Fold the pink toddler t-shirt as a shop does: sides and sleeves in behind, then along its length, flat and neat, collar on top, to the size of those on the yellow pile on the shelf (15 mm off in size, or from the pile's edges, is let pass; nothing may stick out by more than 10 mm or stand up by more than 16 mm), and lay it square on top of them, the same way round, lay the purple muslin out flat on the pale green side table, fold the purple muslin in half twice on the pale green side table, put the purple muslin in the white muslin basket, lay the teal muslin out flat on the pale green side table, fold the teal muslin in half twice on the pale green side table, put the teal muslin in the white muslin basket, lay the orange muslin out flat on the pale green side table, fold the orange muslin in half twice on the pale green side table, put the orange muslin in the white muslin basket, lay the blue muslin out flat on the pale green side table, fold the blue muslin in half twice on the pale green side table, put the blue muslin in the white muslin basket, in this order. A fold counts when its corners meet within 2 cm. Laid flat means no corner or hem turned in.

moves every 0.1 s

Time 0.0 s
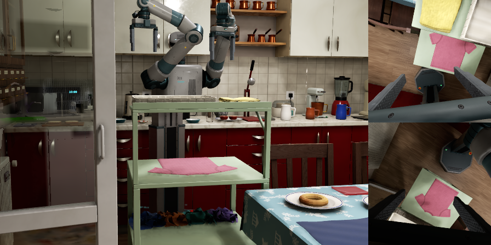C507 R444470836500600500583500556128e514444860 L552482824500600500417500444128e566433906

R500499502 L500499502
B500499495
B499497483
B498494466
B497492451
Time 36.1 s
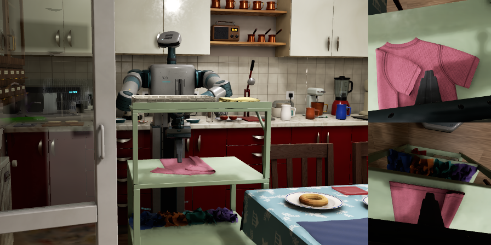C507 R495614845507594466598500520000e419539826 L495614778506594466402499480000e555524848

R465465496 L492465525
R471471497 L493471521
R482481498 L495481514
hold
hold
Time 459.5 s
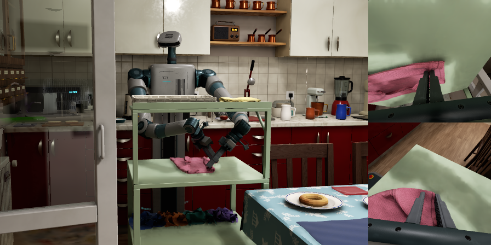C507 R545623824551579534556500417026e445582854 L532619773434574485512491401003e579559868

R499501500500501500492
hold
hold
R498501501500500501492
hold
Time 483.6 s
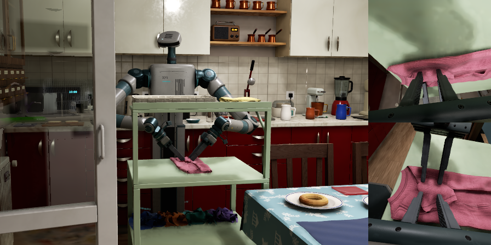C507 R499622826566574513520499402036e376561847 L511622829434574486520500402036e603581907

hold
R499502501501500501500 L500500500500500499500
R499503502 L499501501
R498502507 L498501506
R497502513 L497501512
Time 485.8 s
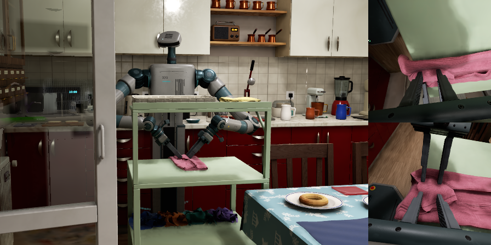C507 R495622844566574513520500402036e368563853 L507622847435574486520500402036e607584918

R497493502 L502491501
R495484502 L504482502e507491494
R494476501500499501500 L505474502
R493472501499499500500 L505471503
R490475504494499499500 L507475508495500499500
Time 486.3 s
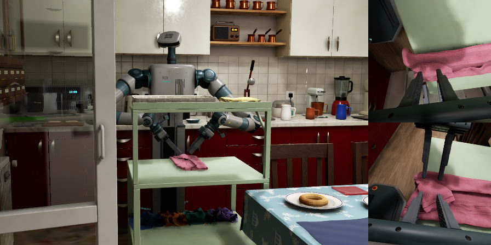C507 R493615844565575514521500402036e367560853 L508615847435575486520500402036e610581917

R487480509489500497500e479490509 L509480514488500498500
R485484513484500495500 L509484518483500498500
R483485515482499495500 L509485521481501497500
R483485516482499494500 L509485521481501497500
R483485515482499494500 L510485520481501497500
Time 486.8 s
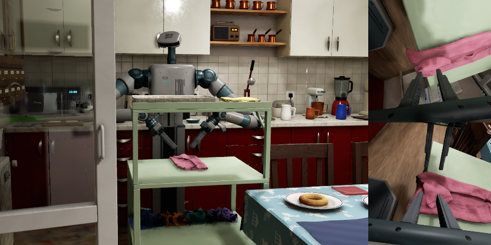C507 R487609849570572498521477405036e357558859 L512608854438572470519477405036e616579927

R483486515482500494500 L510486520481500497500
R484486514482500495500 L509486519482500498500
R489490511487500496500 L506490515487500498500
R494493506
hold
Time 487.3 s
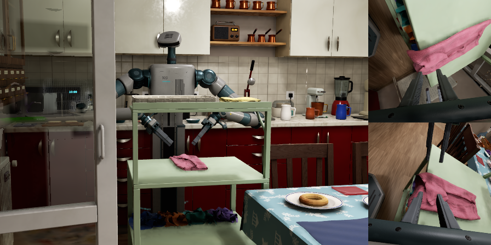C507 R482604853574566485519459411036e348559869 L515604860440567456518458411036e621577940

hold
L500499500
hold
R498500503498500500540 L501499503498500500540
R494502506492499498540 L504502508492500499540
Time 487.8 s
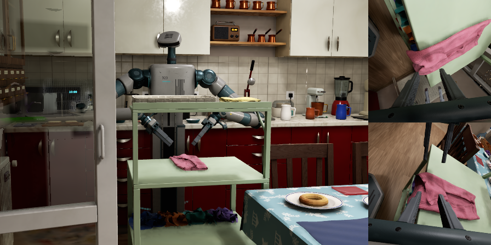C507 R482605853574566484519458411059e348559870 L516604860440566456518457411069e621577941

R489505509486499496536 L506505513486500498526
R485506512482499495500 L508507518482500497500
R484505514481499495500e479516550 L508506519481500497500
R486504512483500495500e483522556 L508505517482501497500
R489504510485500496500e487527561 L507505513484500497500
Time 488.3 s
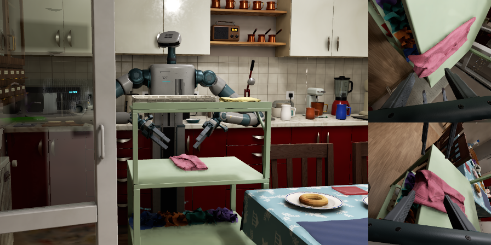C507 R476607858578556472517438424078e340564885 L519607866442557442516437424080e623576958

R490504508486500496500e491529565 L507505512486500497500
R489505508486500496500e494528569 L506505512487500498500
R488505509486500496500e496525572 L507504513486500498500
R486505510485500496500e497520573 L507505514485500498500
R485506511483500496500e499516575 L508505516483500497500
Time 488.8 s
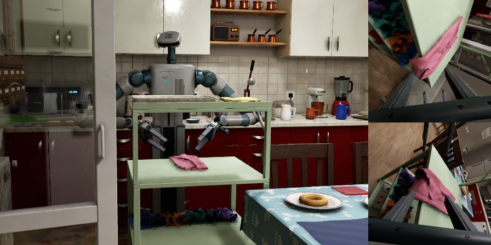C507 R472609861581545463514423437080e338574911 L521609871443546432513423437080e622574973

R484509511481500495500e501511575 L508508516481500496500
R485516510479500495500e505510571 L508515515478500496500
R486523508477501495500e509510563 L507522514477500495500
R487528507476501495500 L506528513476500495500
R487530508475501495500 L506530513476499495500
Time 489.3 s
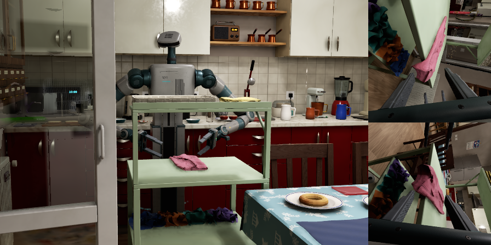C507 R466617864584526452508407463080e339578937 L524616876445526421508407464080e612577993

R487530508475501495500 L506532512476499495500
R491528505477501495500 L503529509478499495500
R505520497484501496500e516517497 L495521496484499496500
R520511487490500498500e519522483 L486512481490500498500
R531505480495500499500e521524475 L481505469494500499500
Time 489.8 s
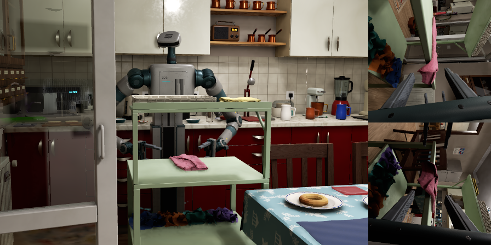C507 R467625864585508447502401488080e345583942 L523625875446508416503401488080e592587999

R535503477497500500500e523525475 L479502465
R535500479e523523477 L478499467
R533497481 L478497469
R532495482 L478495471500500499500
R529495483 L480495474
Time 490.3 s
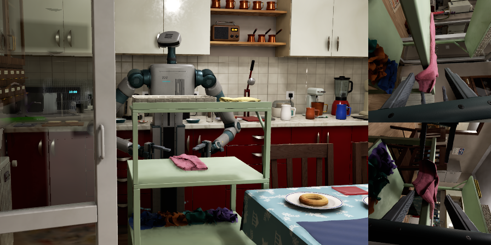C507 R481625855584507447502400490080e355593934 L514625862446507416503401490080e588596993

R520496488 L487496482
hold
hold
hold
hold
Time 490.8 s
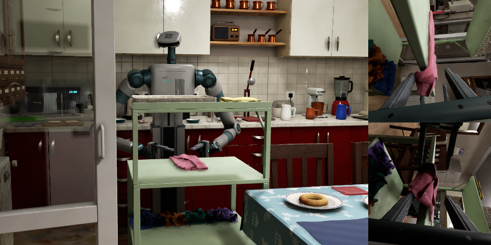C507 R485625853584507447502401490080e359596932 L512624859446507416502401490080e587599988

R500499501500500500460 L500499501500500500460
R499498501500500500460e497498496 L500499501500500500460
R499498502500500500460 L500499502500500500460
R499498502500500500460 L500498502500500500460
R499498502500500500460 L500498502
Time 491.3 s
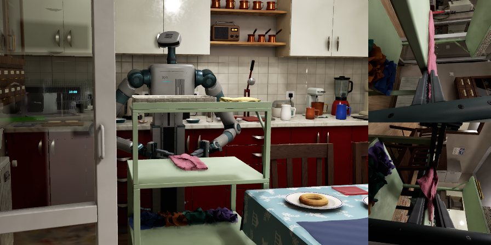C507 R484624853584507447502401490008e358596932 L512624859446508416502401490006e587599988

L500498502
hold
hold
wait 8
R499497503506500501500 L499497503506500502500
R499494506512500502500 L499495505512500503500
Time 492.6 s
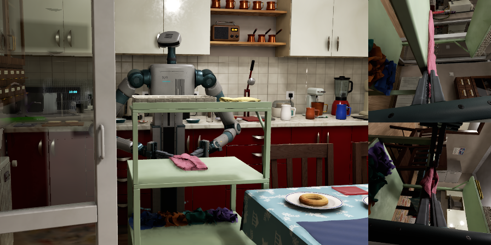C507 R484624853584508447503401489005e358596932 L512624859446508416503401489006e588598988

R499492508517500503500 L499493507517500504500
R499492509519500504500 L498492509519500504500e537483480
R498492509520500504500 L498492509520500504500
R498492509520500504500 L499492509520500504500
R498492508520500504500e519510520 L499493509520500504500
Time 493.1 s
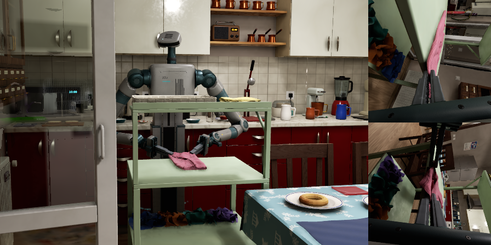C507 R484621856584525452507407464004e362597943 L511621862446526420508407464005e601592981

R498492508520500504500 L498493509520501504500
R498491508519500504500 L498492509519501504500
R498490508519500504500 L498490508519501504500
R498489507518500504500 L498489508519500504500
R498489507518500504500 L498488507519500504500
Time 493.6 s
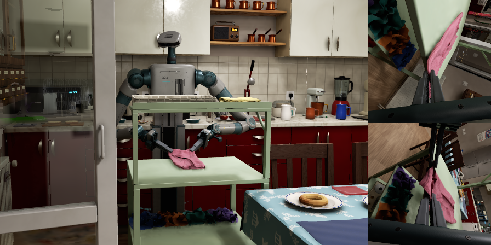C507 R483618859582542461512421440004e368601945 L511618865444543430513421441005e611587969

R498489507518500504500 L498488507518501504500e518488468
R498489508518500504500 L498488507518501504500e517487467
R498488507518500504500 L499489508518501503500e515487467
R498488507518500504500 L498488508518501504500
R498488507519499504500 L498489508518501504500
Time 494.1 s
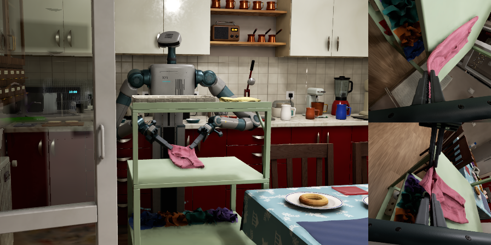C507 R482613862579555473515439422004e372604937 L510613867441557442517439423005e617582957

R498488507519499504500 L498488508518501504500
R498488507518499504500 L498488508519500503500
R498489507518500504500 L498488507519500503500
R499490504518500504500 L499489503518500503500
R500490500518500504500 L500490499517501504500
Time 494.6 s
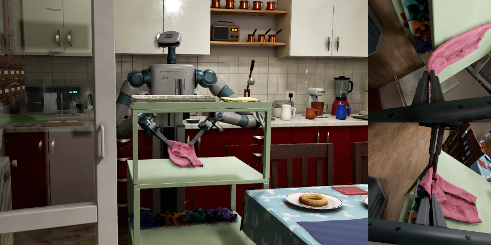C507 R482609864576564488518461410004e375606922 L510609870438566458519461410005e620579946

R501491497517499503500 L501491496517501504500
R501491495517499503500 L501491495517501504500
R501492495517500503500 L501491495517500504500
R500491495517500504500e515498464 L500491496517500503500
R500491496517500504500e515498466 L500491496517500503500
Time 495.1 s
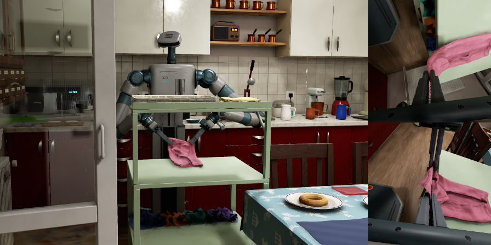C507 R482606862573568504520485403004e379605907 L510606868434571475521485403005e621575934

R501491494517500504500 L501492495517500503500
R502493489518499504500 L502493489518500504500
R504494482519499504500 L503493482519500504500
R505494477520499504500e513487454 L504494477521500505500
R505495475521500504500e508482452 L505495474521500504500
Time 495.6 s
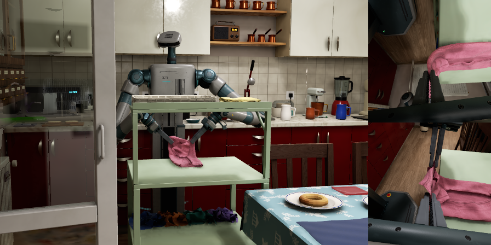C507 R484603857569569523521511403004e386603891 L511603863430571493521511403005e620573923

R505497473520500504500e507481455 L505497473520500504500
R505500472518501504500e506480458 L506499472518501504500
R505501471517501504500e506479461 L506502472517500504500
R505503470516501504500e509481464 L506503471516500504500
R506504468515500503500 L506504468515500503500
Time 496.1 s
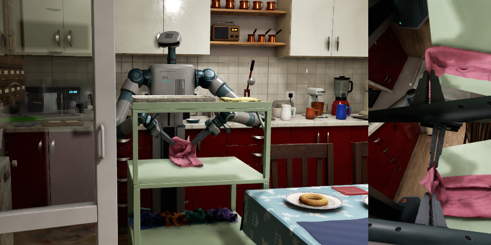C507 R486603845565564540519538409004e388595874 L514604851426566512519537409005e614572910

R507506466513500503500e516482466 L506505466513500502500
R508506464512500503500e515478465 L507506464512500502500
R507507463511501503500e517478466 L508506464511500502500
R507505464509501502500 L508506465510500502500
R506504466507501502500 L507505466508500501500
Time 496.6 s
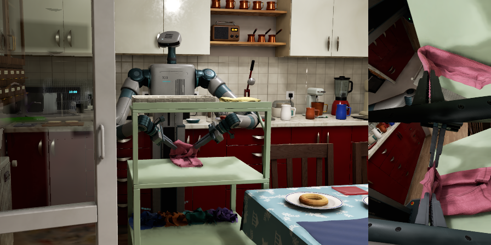C507 R489606831563558552518554418004e395587861 L517606836424560524517554417005e605572897

R506503468505500502500 L506504468506500501500
R507503469505500501500e521480474 L506503469505500500500
R507503469504500501500e519476472 L506503469504499500500
R506503470504501501500e518477474 L506503470504500500500
R504501478503501501500 L504502478503500500500
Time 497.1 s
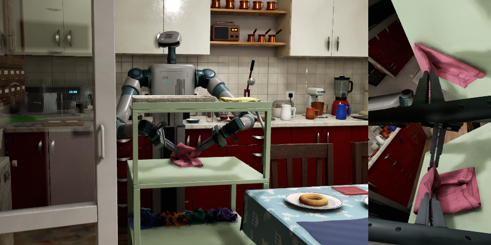C507 R492608818562555556517561422004e403579851 L519608823423557528516560422005e597569886

hold
L501499497
R500499501
hold
hold
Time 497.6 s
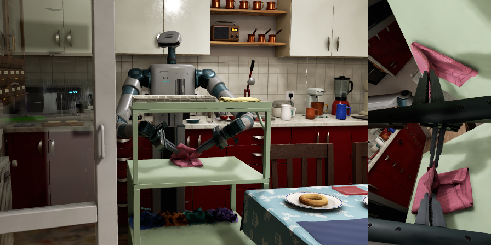C507 R492608815562554556516562423004e405577849 L520608820423557529516561423005e595568883

hold
hold
R500499500
hold
hold
hold
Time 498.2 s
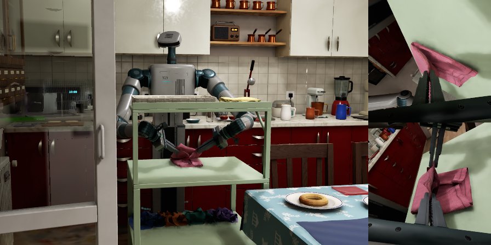C507 R492608814562554556516562423004e405577848 L520608820423556529516561423005e595568883

hold
R500499495 L500500495501500500500
R501500490501500500500 L501500490
R502500485 L501500485502500500500
R502501484502500501500 L502500483502500500500
R502500483 L502501483502499500500
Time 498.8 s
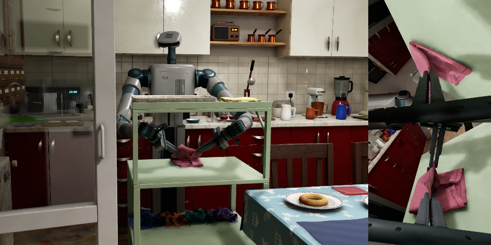C507 R493609810562553557516563424004e408575846 L521609816423556530515563424005e591566879

R502500484502500501500 L502501483502499500500
R503501485 L502502484
R503503486 L502503485
R503504486 L503504486
R503505487 L503504487
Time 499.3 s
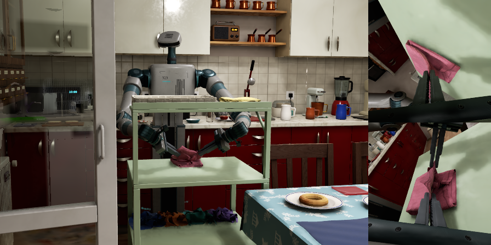C507 R494610803562553559516565425004e415569841 L522610809422555531516565425005e585563872

R502507490 L502508491
R501511494 L501511495
R500514498 L500514498
R500514499 L500514499
R500510500 L500511500
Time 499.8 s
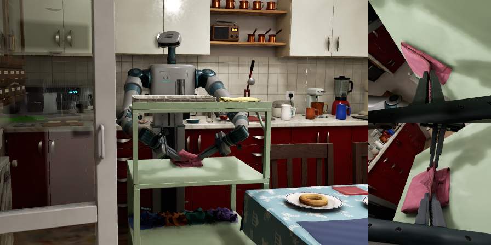C507 R495615800562553558516564425004e420567839 L522615806422555531516565425005e580561869

hold
hold
L500499502
R499499502
hold
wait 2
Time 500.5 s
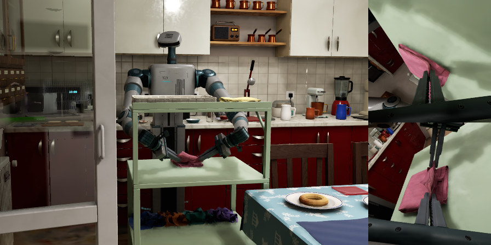C507 R494616800562553558516564425004e421566839 L522616806422555531516564425005e579562869

R500498503 L499498502
hold
hold
hold
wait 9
R499499501500500500526 L500499502500500500525
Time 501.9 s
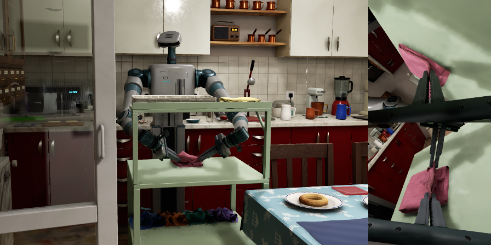C507 R495616800562553558516564425004e420567839 L522616806422555531516564425005e579562869

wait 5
R500498502
hold
hold
hold
hold
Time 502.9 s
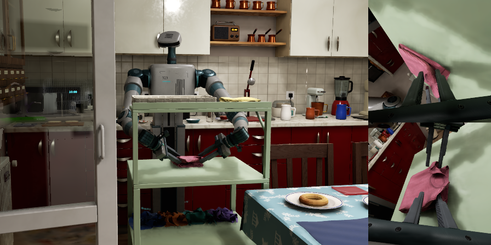C507 R495616800562553558516564425030e420567839 L522616806422555531516564425030e579562869

R500498500493500499500 L500497499494501499500
R501496497487500498500 L500495497487501497500
R501495495482500497500 L501493495482501496500e524503516
R501493495480500496500 L500492495480500496500e527503517
R501493495480500495500 L501493494480500496500
